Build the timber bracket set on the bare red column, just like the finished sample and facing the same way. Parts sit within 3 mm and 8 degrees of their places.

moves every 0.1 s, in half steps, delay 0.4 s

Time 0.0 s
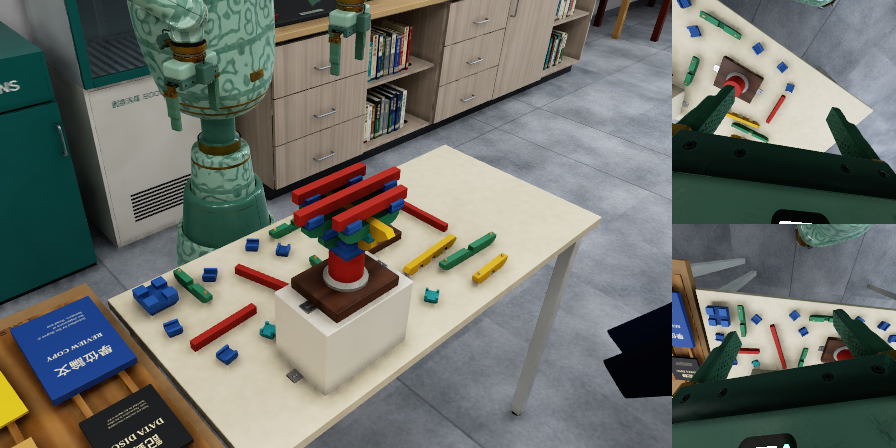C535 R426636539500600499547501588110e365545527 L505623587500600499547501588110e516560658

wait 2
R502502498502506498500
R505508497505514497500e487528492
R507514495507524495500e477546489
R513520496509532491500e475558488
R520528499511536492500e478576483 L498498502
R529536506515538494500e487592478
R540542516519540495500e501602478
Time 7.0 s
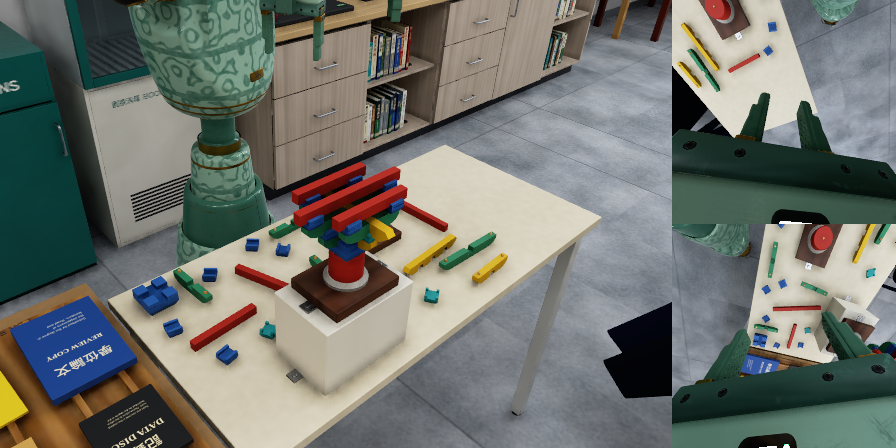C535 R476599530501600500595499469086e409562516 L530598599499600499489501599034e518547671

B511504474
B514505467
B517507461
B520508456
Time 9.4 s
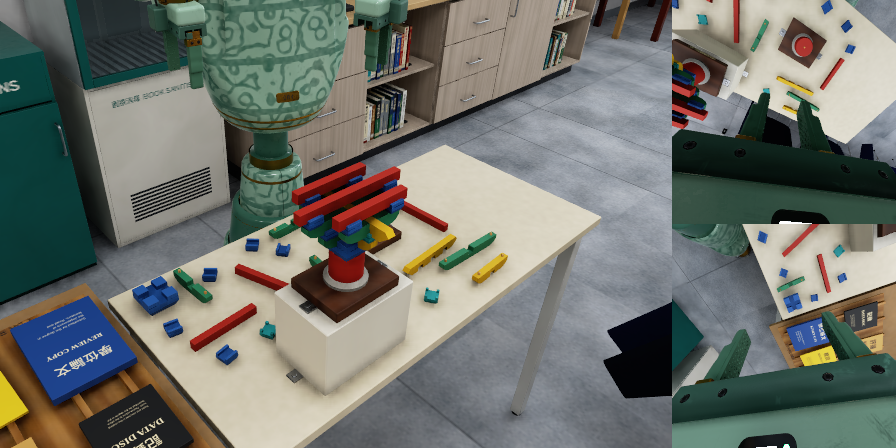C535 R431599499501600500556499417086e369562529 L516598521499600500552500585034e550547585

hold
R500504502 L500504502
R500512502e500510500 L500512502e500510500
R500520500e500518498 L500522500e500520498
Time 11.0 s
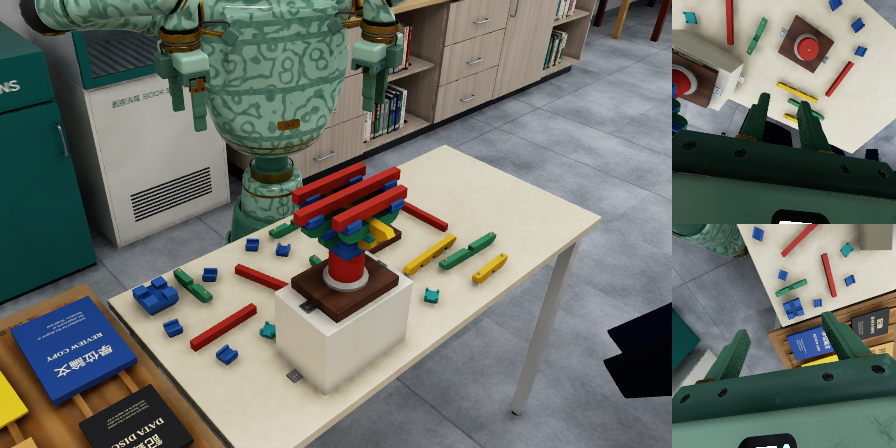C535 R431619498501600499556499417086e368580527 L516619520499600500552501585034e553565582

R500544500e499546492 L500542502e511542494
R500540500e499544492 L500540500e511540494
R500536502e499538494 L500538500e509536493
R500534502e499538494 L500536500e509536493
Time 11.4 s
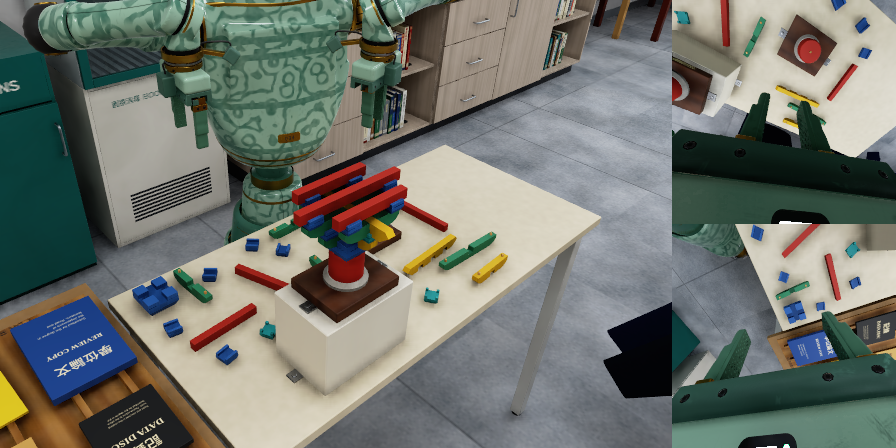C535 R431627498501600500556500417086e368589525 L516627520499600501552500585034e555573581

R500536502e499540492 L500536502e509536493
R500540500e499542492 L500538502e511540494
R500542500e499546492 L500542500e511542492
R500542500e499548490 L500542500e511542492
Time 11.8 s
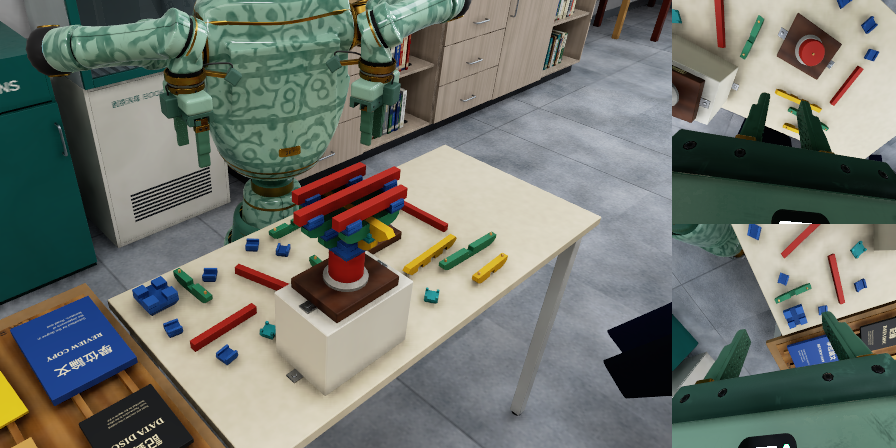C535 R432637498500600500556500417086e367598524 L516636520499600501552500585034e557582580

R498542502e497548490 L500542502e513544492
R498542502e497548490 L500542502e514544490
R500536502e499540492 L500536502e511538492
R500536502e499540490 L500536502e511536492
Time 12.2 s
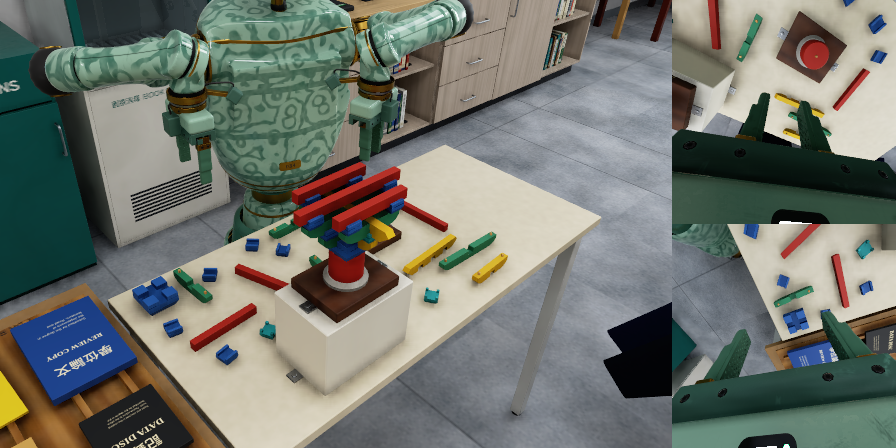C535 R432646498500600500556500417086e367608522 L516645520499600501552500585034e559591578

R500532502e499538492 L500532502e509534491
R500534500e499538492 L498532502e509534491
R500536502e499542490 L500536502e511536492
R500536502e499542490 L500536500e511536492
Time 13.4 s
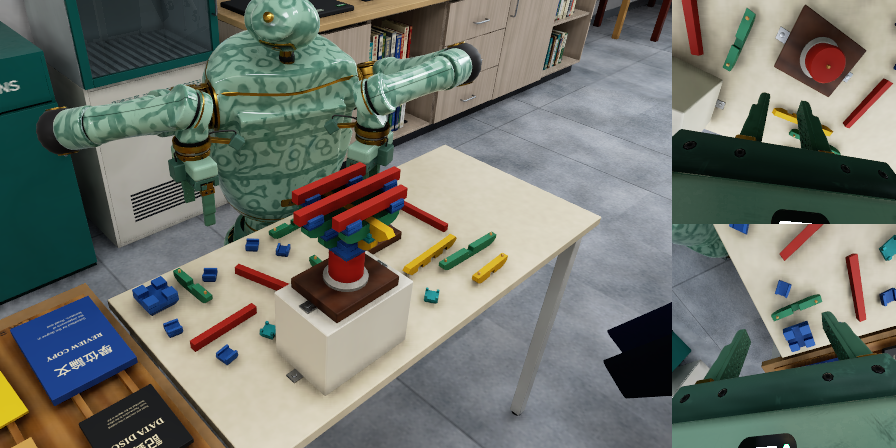C535 R431669499501600500556499417086e365635516 L516668520499600500552500585034e566615572

hold
R487506490 L518502499500498500500
R473512478500498500500 L539504498500492500500
R460522466500496500500 L555506496500484500500
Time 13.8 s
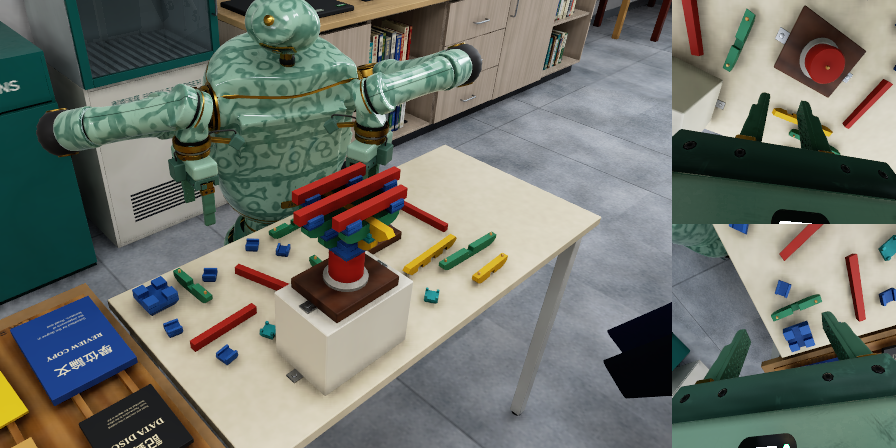C535 R431668499501600499556499417086e365635516 L516668521499600500552501585034e567615572

R452532457500492500500 L565508495500476500500
R446544452500490500500 L570508494500470500500
R444552452500490502500 L570510494500466498500
R450562456500492502500 L570510494500466498500
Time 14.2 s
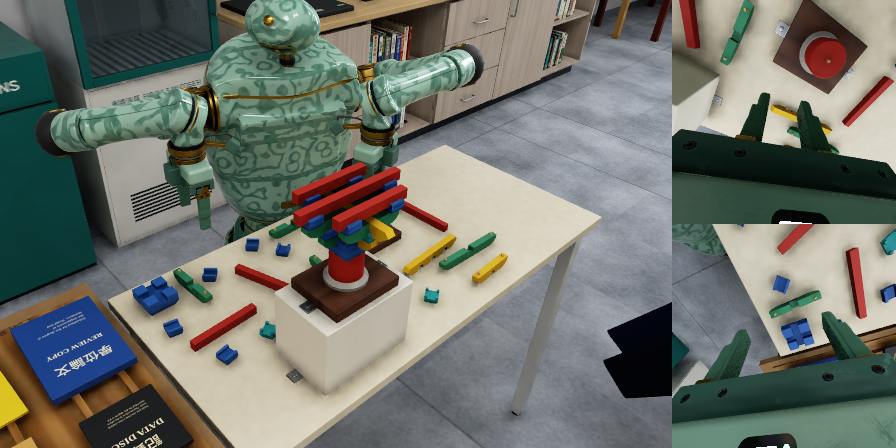C535 R428670496501600500557499418086e363636517 L520668520499600500550501587034e569616574

R457570463500492500500 L570512494500466500500
R468572473500490500500 L569514496500466500500
R478568483498492500500 L569516496500466498500
R489556490498496502500 L570516494500466498500
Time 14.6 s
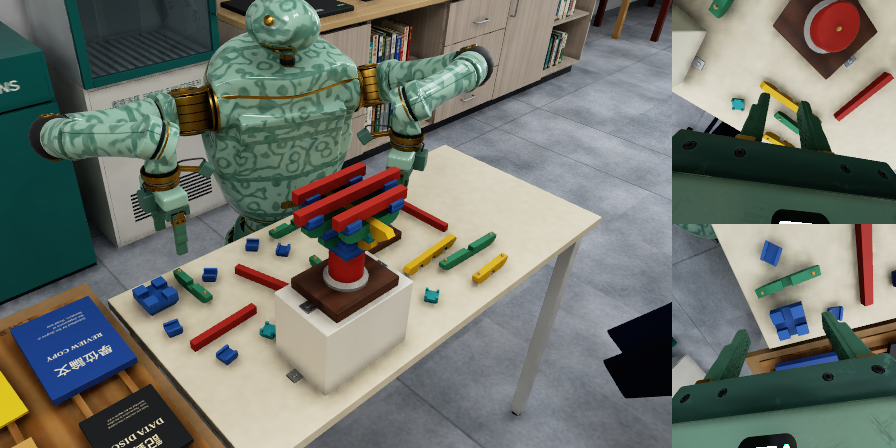C535 R417679486500600500562500422086e357641522 L535670519499600500530501595034e575618579

R494540497500498502500 L570516494500466498500
R500520500500498500500 L567520496500466498500
L565522495500466500500
L565524495500466500500
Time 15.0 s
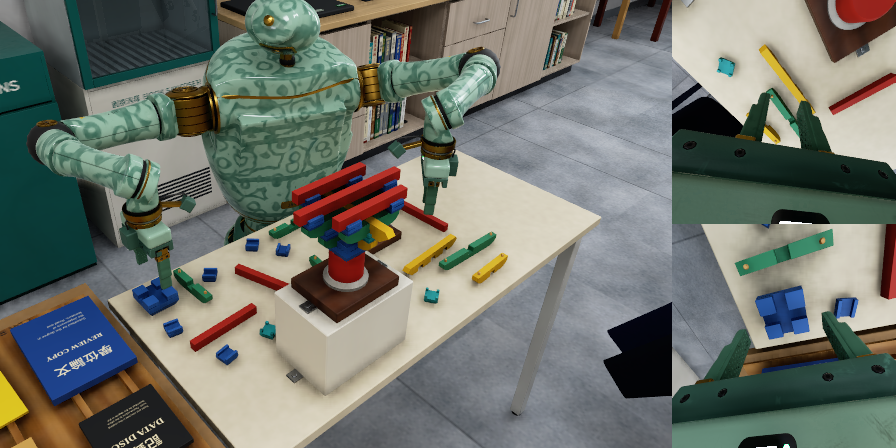C535 R409695480500600500567500426086e354646524 L551674517499600500504500600034e581621583

L565528495500466498500
L563532495500466498500
L559534494498466498500
L555540494498466498500
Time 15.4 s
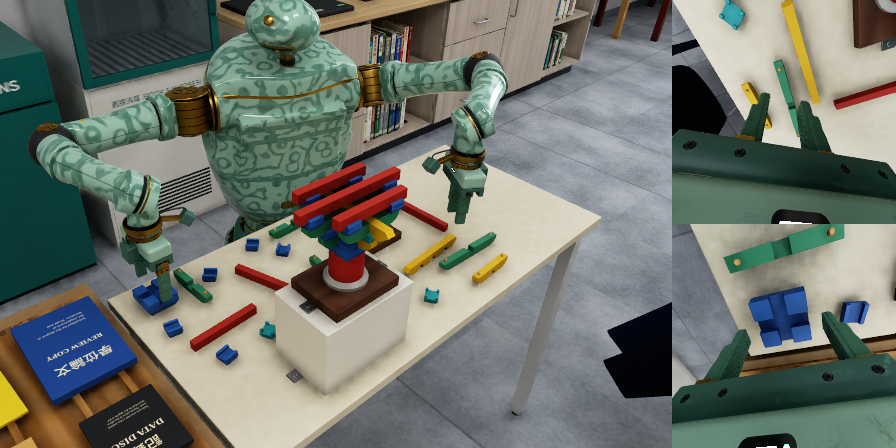C535 R409700479500600500568500427086e354648524 L566678516499600500477500597034e584624586

L551546495500466500500
L543552498500470500500
L533554499498474498500
L520548499498482498500
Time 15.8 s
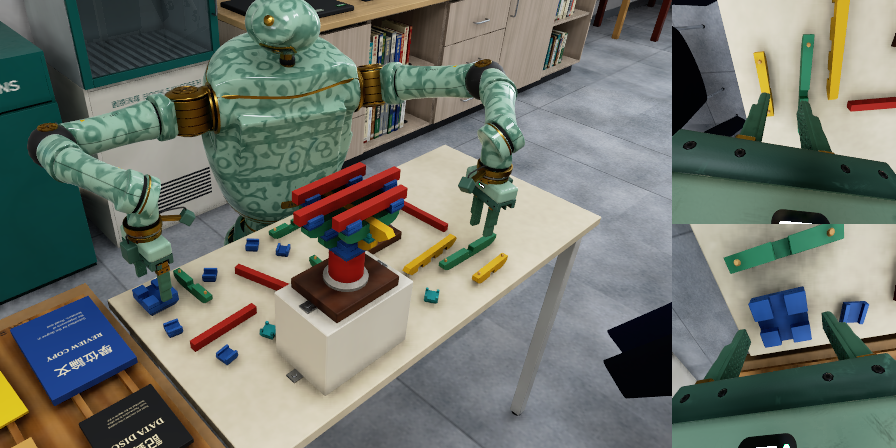C535 R409700479500600500568500427086e354648524 L580685514500600500452500588034e586629586

L510538499500492500500
L504520501
hold
L498498502498500498500
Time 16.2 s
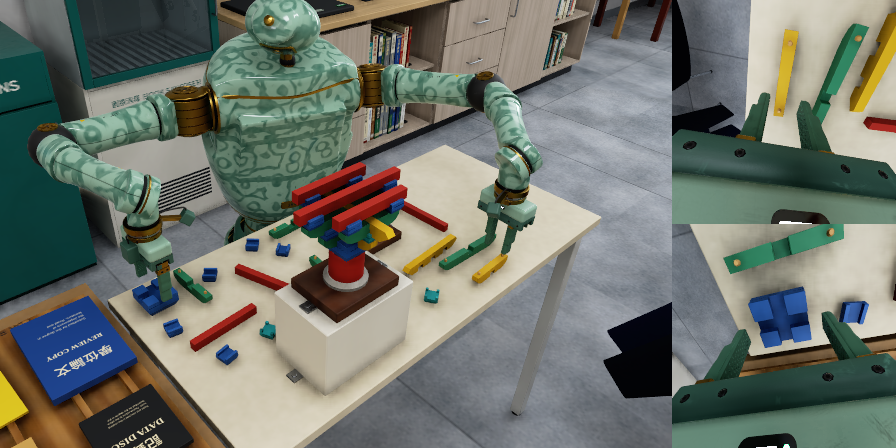C535 R409700479500600500568500427086e354648524 L590697513500600500433499574034e587636585

hold
hold
hold
hold
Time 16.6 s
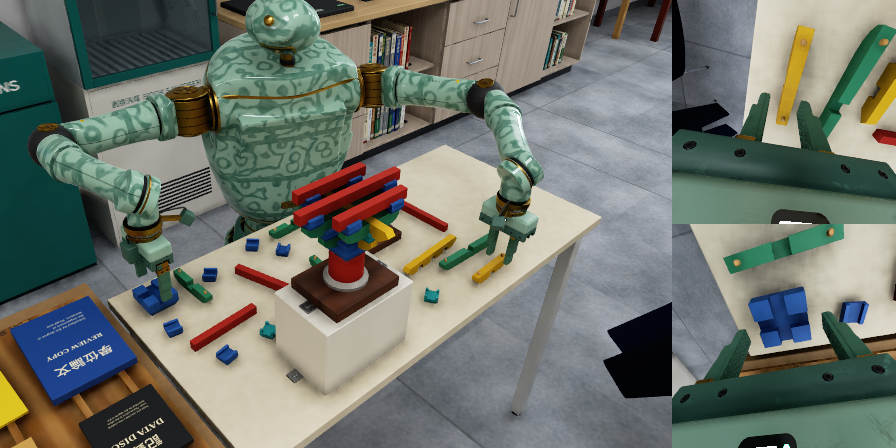C535 R409700479500600500568500427086e354648524 L591702513499600501430499572034e587639585

hold
R498498502
L500498502
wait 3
R500518502
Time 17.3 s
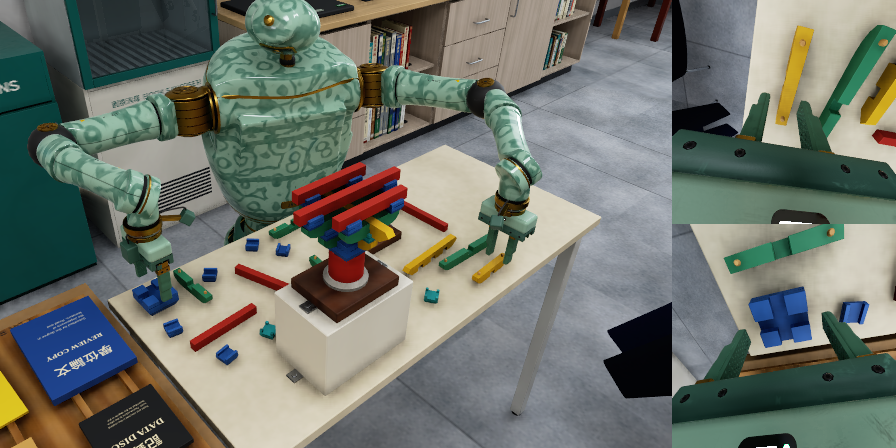C535 R409700479500600500568500427086e354648525 L591702513500600500430500571034e588639585

R501536504500502500500
R499538504
R500530502
R500518502
R500508500
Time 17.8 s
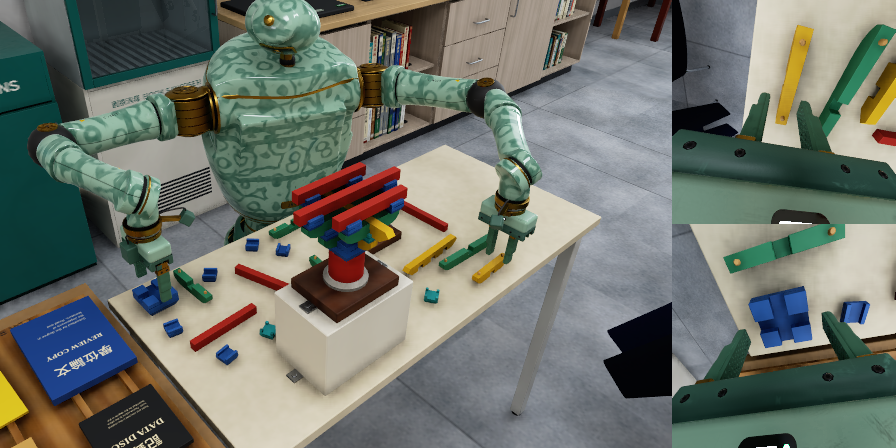C535 R409702479500600500568500427086e354648525 L591702513500600500430500571034e588639585

hold
hold
R500498502500500500460
R500498502500500500460
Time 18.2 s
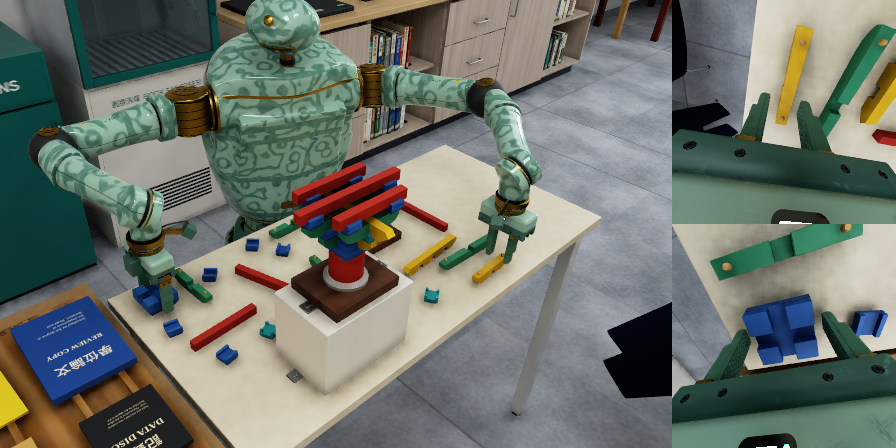C535 R409709480500600500567500426086e354650525 L591702513500600500430500572034e588639585

R500498502500500500460
R500500502500500500490
R500496502500500500490
R500482502500500500490
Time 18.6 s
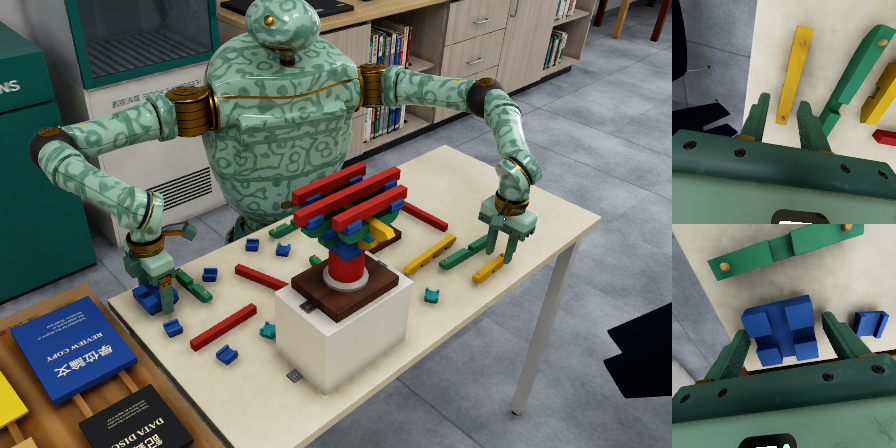C535 R409709480500600500567500426078e354650525 L591702513500600500430500571034e588639585

R502462500
R513442508500504500500
R530430518500512500500
R550432530500522500500
R567442538500532500500
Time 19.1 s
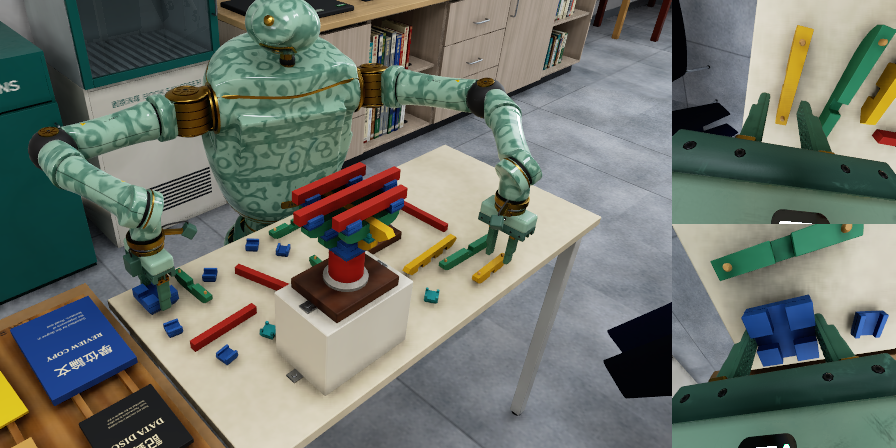C535 R409708480500600501567501426066e354650525 L591702513500600500430500572034e588639585

R577454541500536500500
R579464544500536500500e544480464
R580470546500536500500
R582474548500538500500
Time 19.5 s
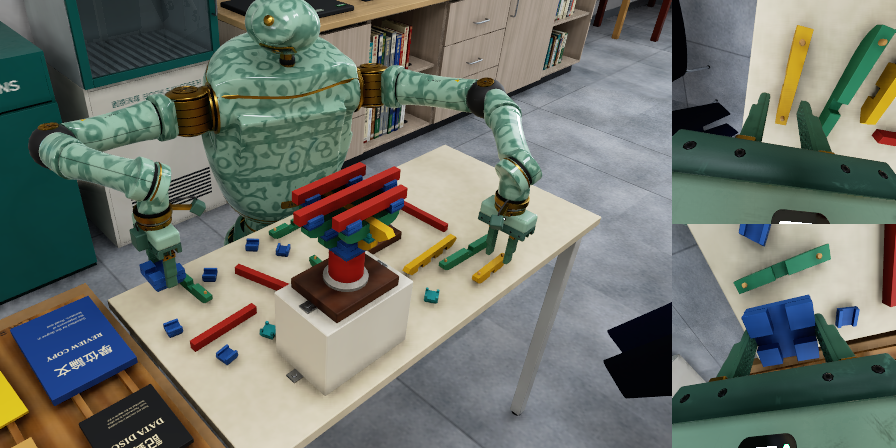C535 R415694483500600500560500420066e356646522 L591702513500600500430500571034e588639585

R582478548500538498500
R582482548500536498500
R584486549500536500500
R584486549500536500500
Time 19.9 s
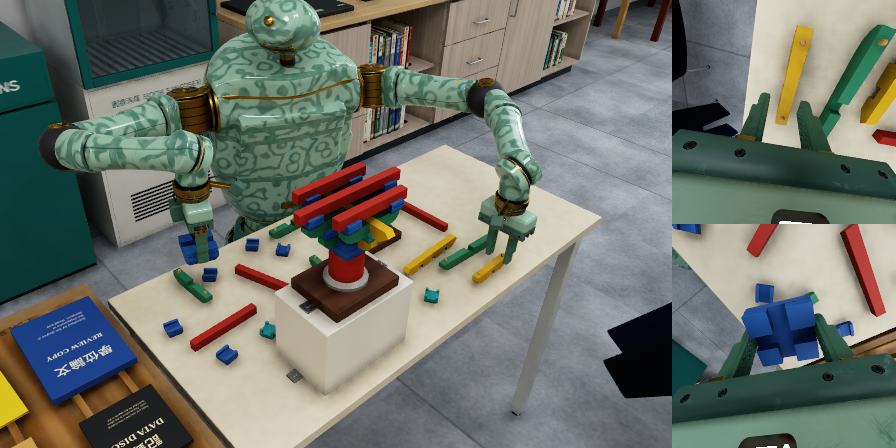C535 R433686493500600500536500407066e366642514 L591702513500600500430500571034e588639585

R584488549500538498500
R584490549500538498500
R584492549498536500500
R584492549498536500500
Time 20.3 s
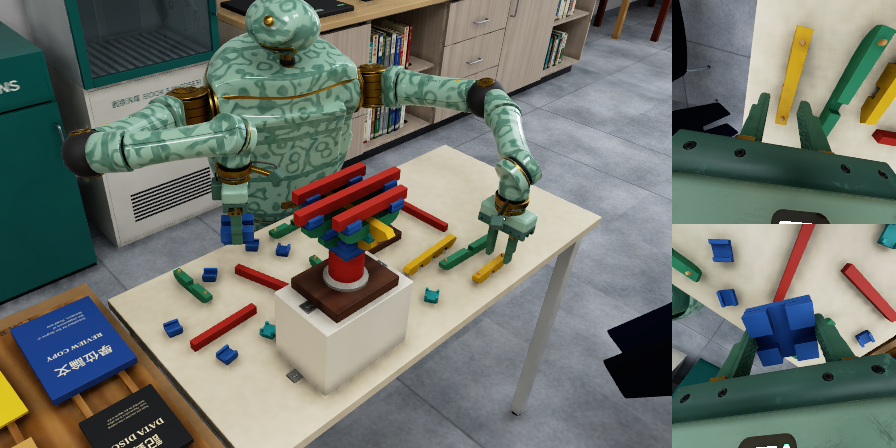C535 R451682503499600500508500400066e382641505 L591702513500600500430500572034e588639585

R584494549500538498500
R584496549500538498500
R584498549500536498500
R584500549498536498500
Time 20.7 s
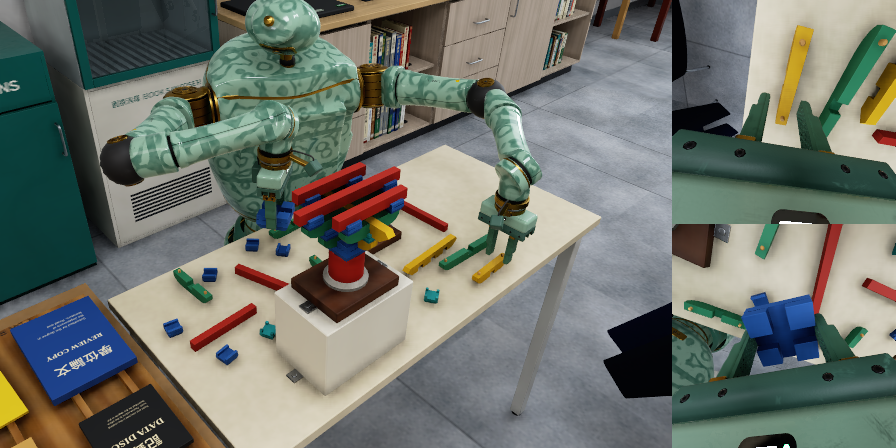C535 R470679513499600500479500402066e403641500 L591702513500600500430500572034e588639585

R584504549498538500500e596516522
R584506549500536500500
R580508546500530498500
R573512541498522498500
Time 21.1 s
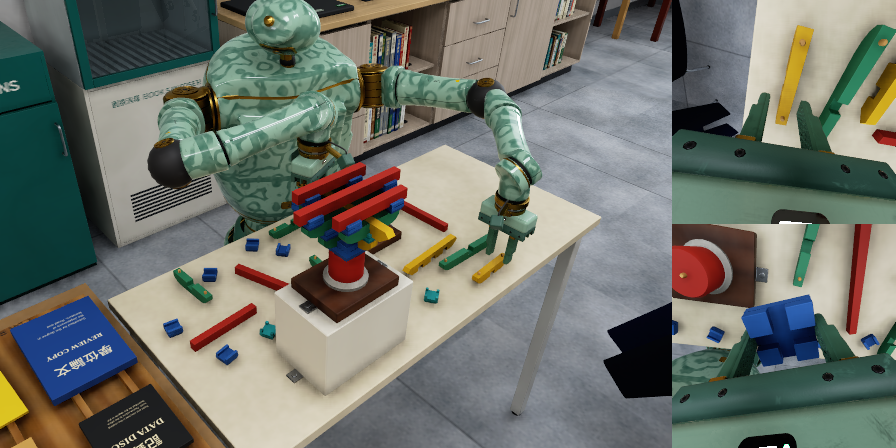C535 R489678524500600500452500412066e424641500 L591702513500600500430500572034e588639585

R554516530498514498500
R536518519500508498500
R517512509
hold
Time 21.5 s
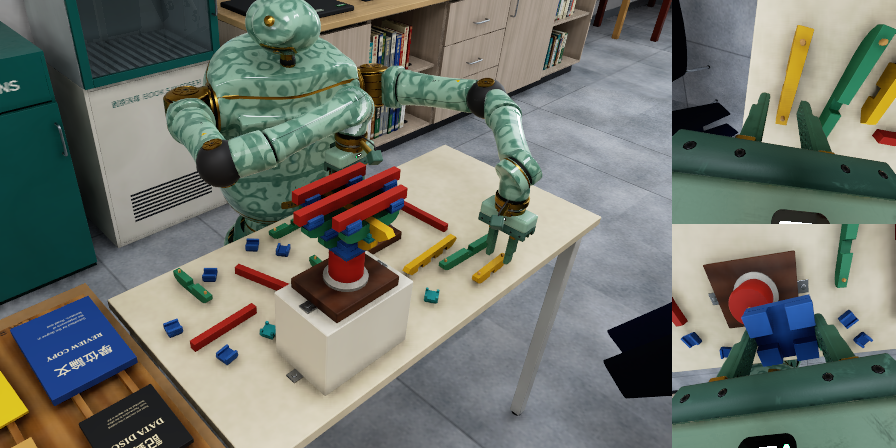C535 R508680534499600500431500428066e445644506 L591702513500600500430500572034e588639585

hold
hold
hold
R498510500
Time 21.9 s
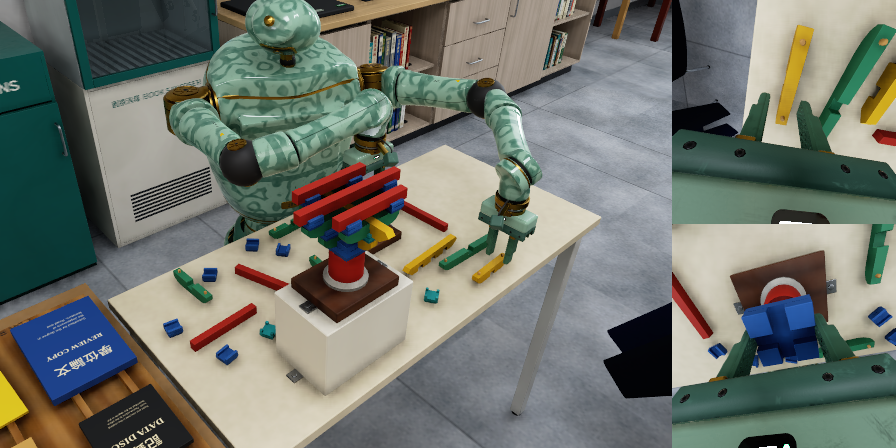C535 R516683538500600500426500433066e453646511 L591702513500600500430500572034e588639585

R498518498502500500500
R498516500
R500510500
R500508502
R500506502
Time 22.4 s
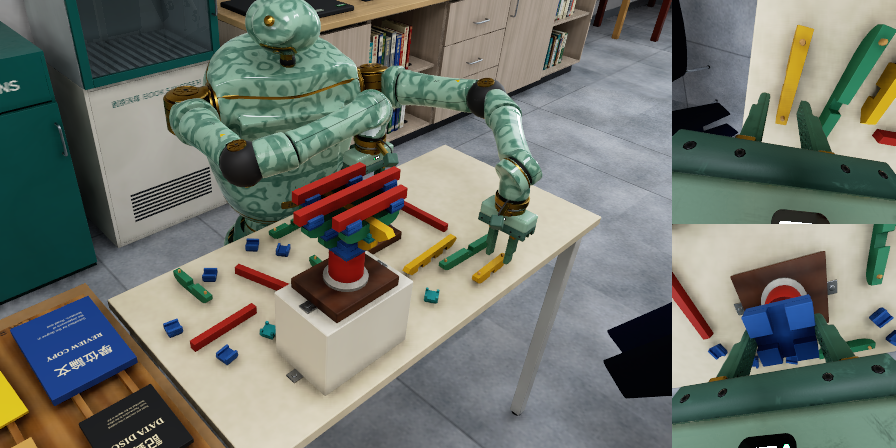C535 R516684538500600500426500433066e453647511 L591702513500600500430500571034e588639585

hold
hold
R500500502500500500512
hold
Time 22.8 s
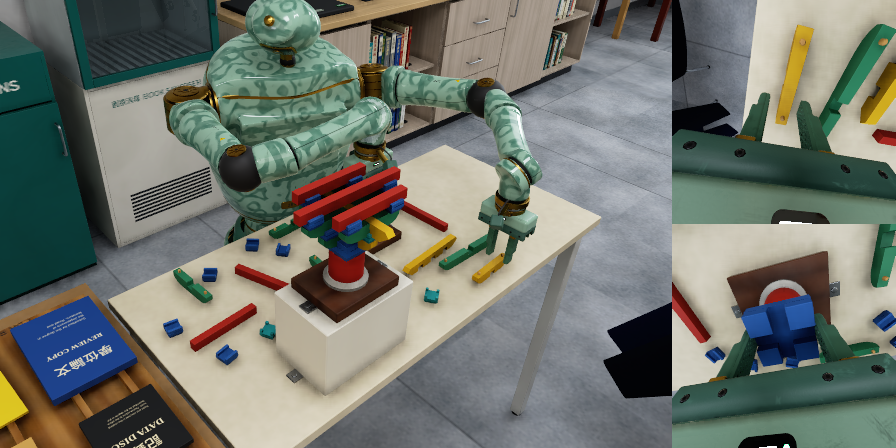C535 R516688538500600501426501433066e453649510 L591702513500600500430500571034e588639585

hold
hold
R498494500
R498474500
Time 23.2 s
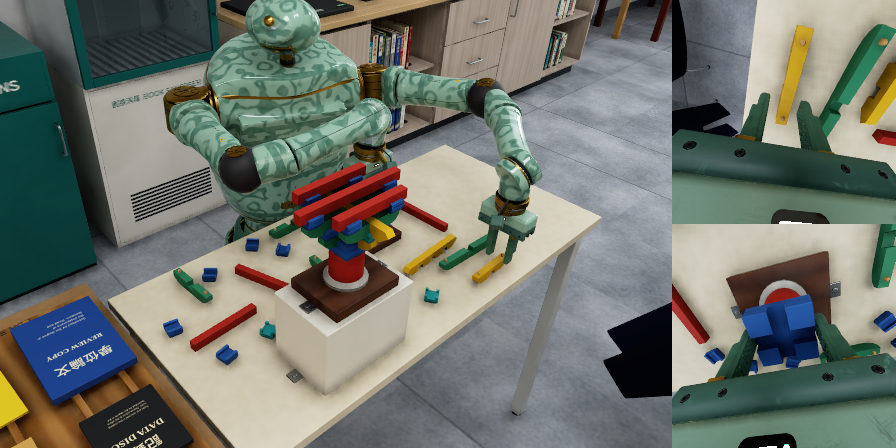C535 R516688538500600501426501433078e453649510 L591702513500600500430500571034e588639585

R496450497500500500460
R485444480500500500460
R468452455498502500461
R451470432500504500500e440486471
R443488421500504500500
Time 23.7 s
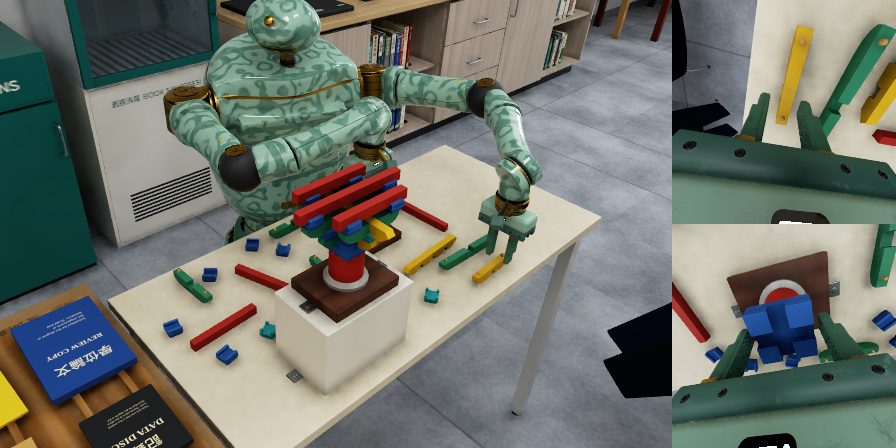C535 R516686538500600501426501433078e453648510 L591702513500600500430500572034e588639585

R441510417498504500500
R443532421498504500500
R449556432500506502500
R460572444
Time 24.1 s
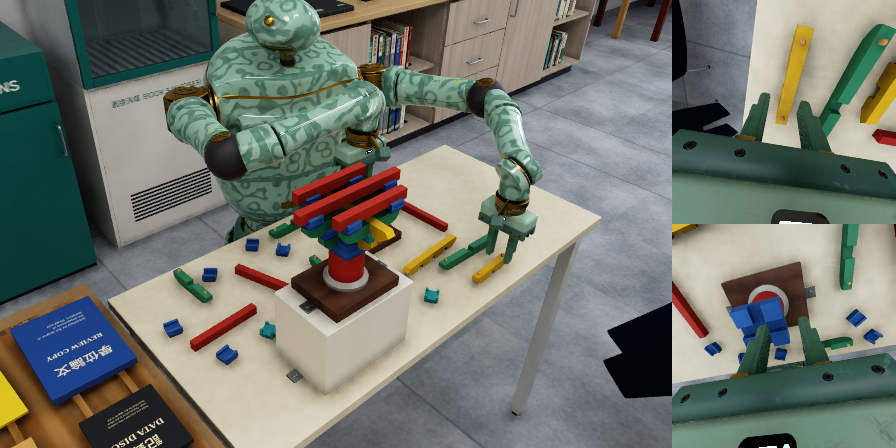C535 R508675526501600501424501435034e441641505 L591702513500600500430500572034e588639585

R473578462498504500500
R485576480498504500500
R493562491e490548501
R496544497
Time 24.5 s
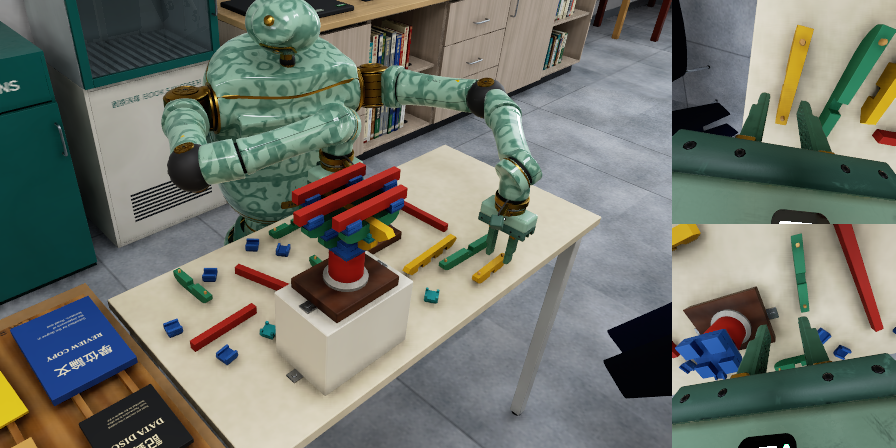C535 R497683512501600501422501437034e429645501 L591702513500600500430500571034e588639585

R498524500
hold
hold
hold
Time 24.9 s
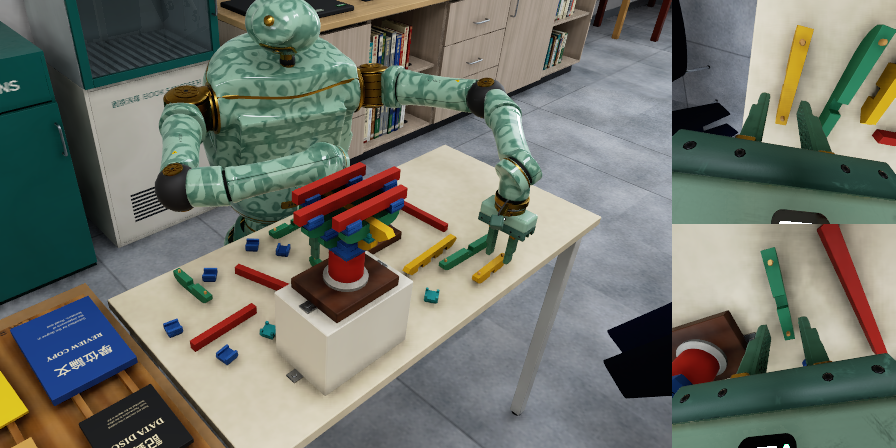C535 R493700506500600500421500439034e423658500 L591702513500600500430500572034e588639585

R499512504
R499526506500502498500
R499528506
R500522502
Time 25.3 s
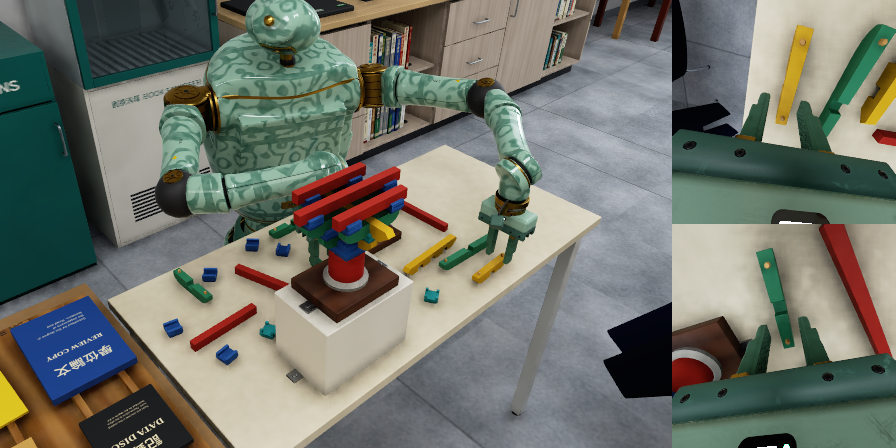C535 R493702505500600500421500439034e423658500 L591702513500600500430500571034e588639585

R500514502
R500506500
hold
hold
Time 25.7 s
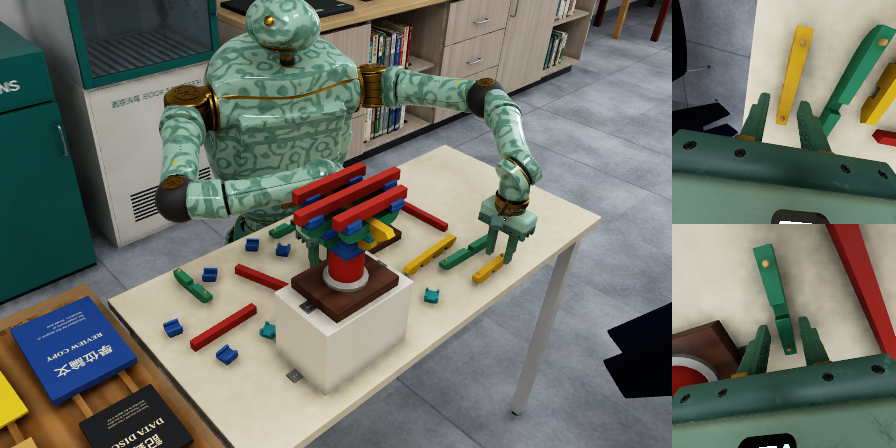C535 R493708506501600500420501439034e422662500 L591702513500600500430500572034e588639585

R500498502500500500466
hold
hold
hold
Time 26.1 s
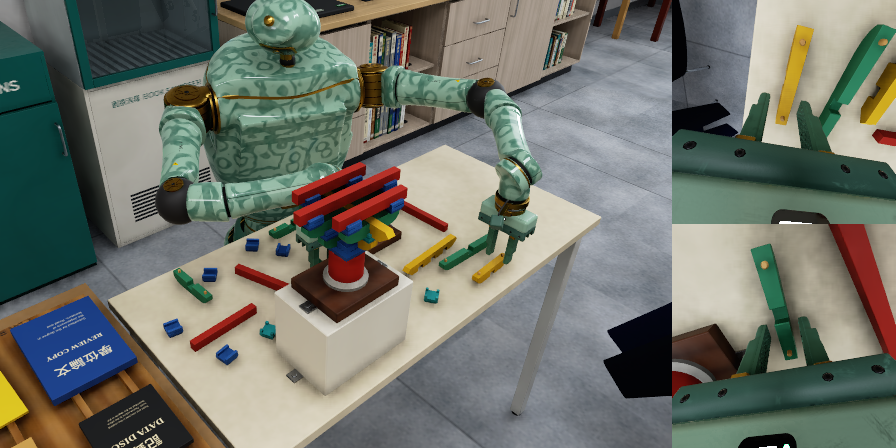C535 R493709506501600500420501439034e422663501 L591702513500600500430500572034e588639585

R500496502
R500482502
R500464500
R500448502500510500500
R501438506502522500500
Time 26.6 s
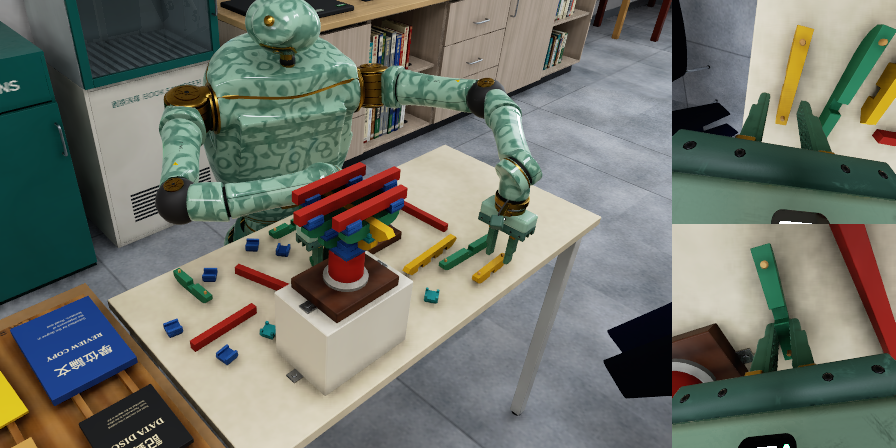C535 R493709506501600500420501439015e422663501 L591702513500600500430500572034e588639585

R505440509502530502500
R507446509500534502500
R508450513498534500500
R510452518500536500500
